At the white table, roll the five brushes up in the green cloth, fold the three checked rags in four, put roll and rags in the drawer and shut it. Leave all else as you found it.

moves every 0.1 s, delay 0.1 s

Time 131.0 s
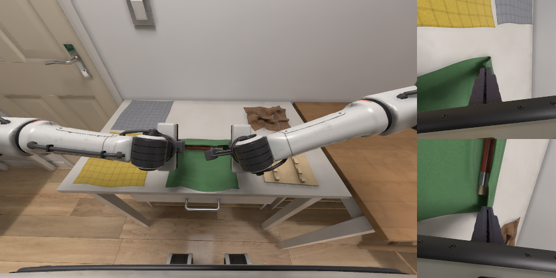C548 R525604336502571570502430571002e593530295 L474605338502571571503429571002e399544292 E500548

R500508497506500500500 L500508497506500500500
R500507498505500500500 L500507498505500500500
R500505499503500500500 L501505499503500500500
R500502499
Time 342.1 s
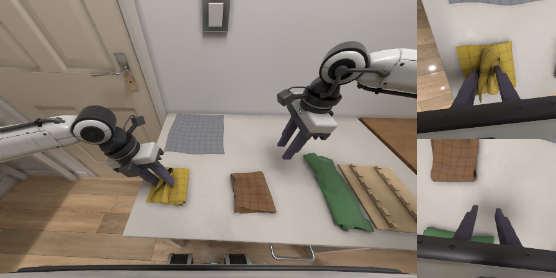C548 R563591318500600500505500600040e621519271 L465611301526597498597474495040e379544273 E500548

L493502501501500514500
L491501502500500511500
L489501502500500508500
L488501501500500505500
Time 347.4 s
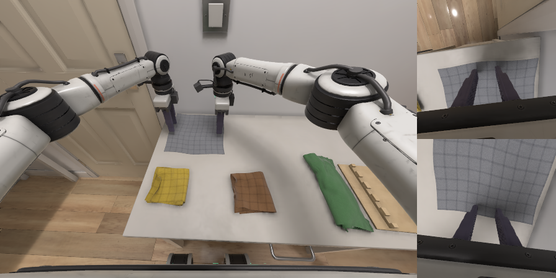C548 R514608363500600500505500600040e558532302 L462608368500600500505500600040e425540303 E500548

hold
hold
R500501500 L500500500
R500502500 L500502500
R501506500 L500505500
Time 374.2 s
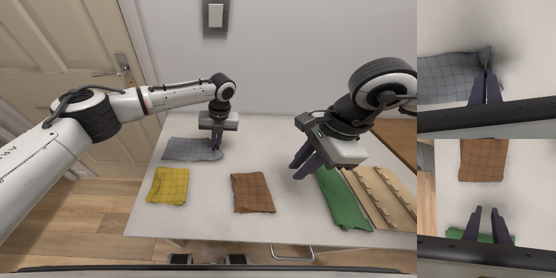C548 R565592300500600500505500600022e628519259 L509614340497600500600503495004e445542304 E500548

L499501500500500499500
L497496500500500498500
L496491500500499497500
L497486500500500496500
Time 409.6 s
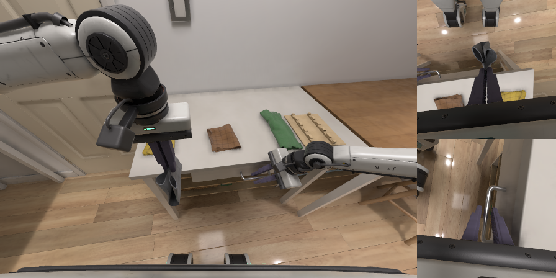C548 R551638317463591520488474596022e627539264 L477578296500600500401500488004e403522294 E500548

R500501501
hold
R500500500
hold
R500500500500500500492
R500500500
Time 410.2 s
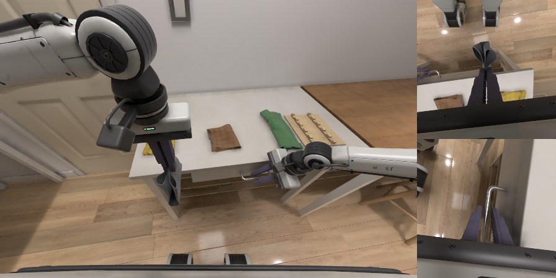C548 R551638318463591520488474596022e627539265 L477578296500600500401500488004e403522294 E500548

hold
hold
hold
R500500500500500500494
hold
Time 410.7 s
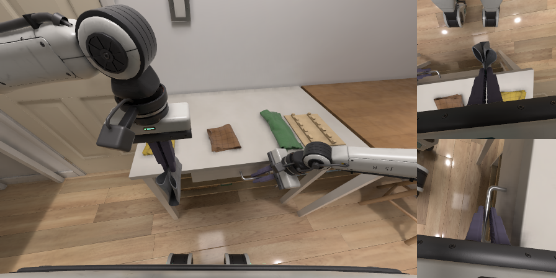C548 R551638318463591520488474596009e627539265 L477578296500600500401500488004e403522294 E500548

R500500500500500500496
hold
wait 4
R500500498
R501500496
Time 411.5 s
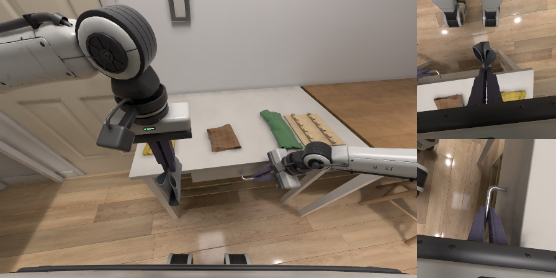C548 R551638318463591520488474596010e627539265 L477578296500600500401500488004e403522294 E500548

R501500493
R501500491
R501500489
R501500489
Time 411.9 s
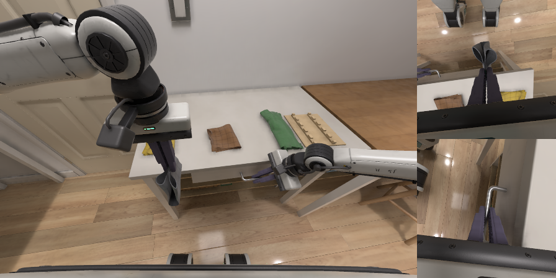C548 R551638316463591521488473596010e628539264 L477578296500600500401500488004e403522294 E500548

R501500489
R501500490
R501500492
hold
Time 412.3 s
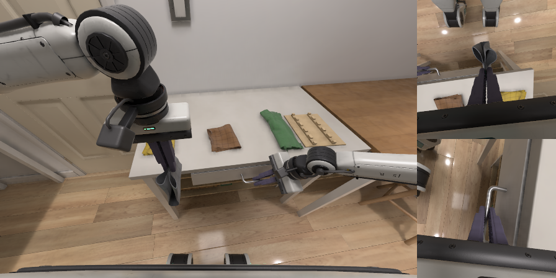C548 R551638314463591521488473596010e629540262 L477578296500600500401500488004e403522294 E500548

hold
R501500494
R501500493
R501500490498501500500
R502500486497501500500
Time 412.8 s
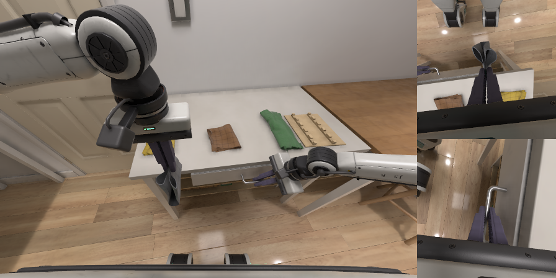C548 R551638313463591521488473596010e629540261 L477578296500600500401500488004e403522294 E500548

R502500482496501500500
R503500479496501500500e504498492
R503500477496501500500e506496490
R503500476495501500500
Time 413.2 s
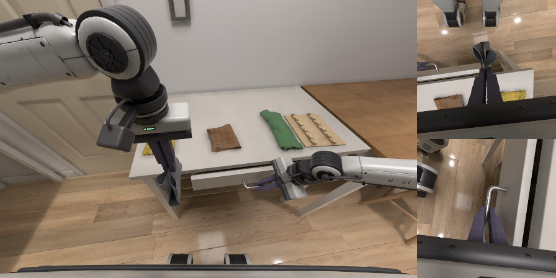C548 R552638306464592518488477596010e631539258 L477578296500600500401500488004e403522294 E500548

R503500476495501500500
R503500476495501500500e506505486
R503500476495501500500
R503500476495501500500
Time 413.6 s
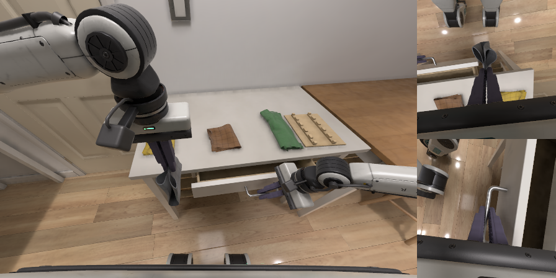C548 R553638299464593513488481597010e632539255 L477578296500600500401500488004e403521294 E500548

R503500477495501500500
R503500476495501500500
R503500476495501501500
R503500475495501501500
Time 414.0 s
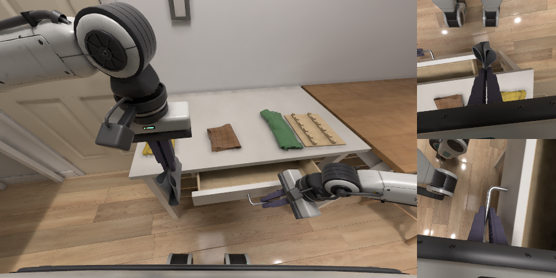C548 R554638291465593509488486598010e634540251 L477578296500600500401500488004e403521294 E500548

R503500476495501500500
R503500476495501500500
R503500476495501500500
R503500475495501500500
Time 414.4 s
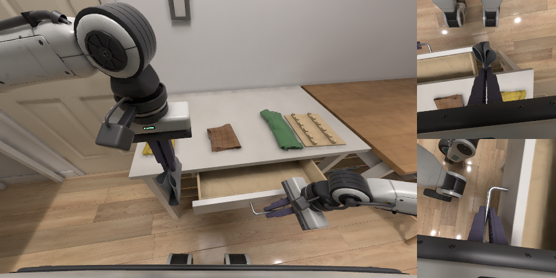C548 R555638282465594504487491599010e636540245 L477578296500600500401500488004e403521294 E500548

R503500476495501500500
R503500477496501500500
R503501481496502500500
R502501484
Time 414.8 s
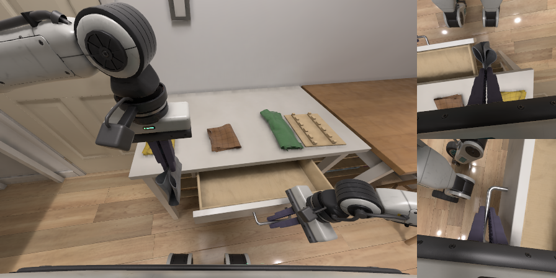C548 R556638275465594501488495599010e637540241 L477578296500600500401500488004e403521294 E500548

R502501488497501500500
R501501491497501500500
hold
hold
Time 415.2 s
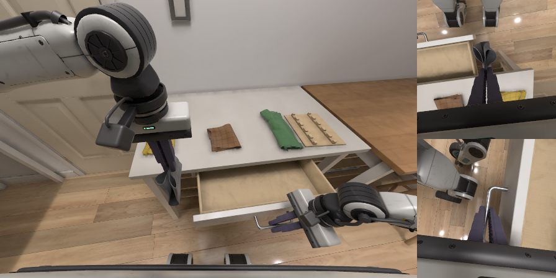C548 R556638273466594500488496599010e637540240 L477578296500600500401500488004e403521294 E500548

hold
R501501494
R501501493
R501501491497501500500
R502501490
R502501489
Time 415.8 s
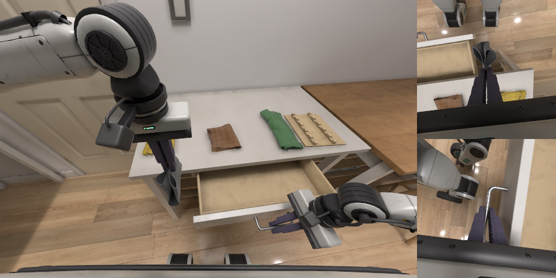C548 R556638272466594499488497599010e637540239 L477578296500600500401500488004e403521294 E500548

R502501489497502500500
R502501489
R502501489497501500500
R502501489496501500500
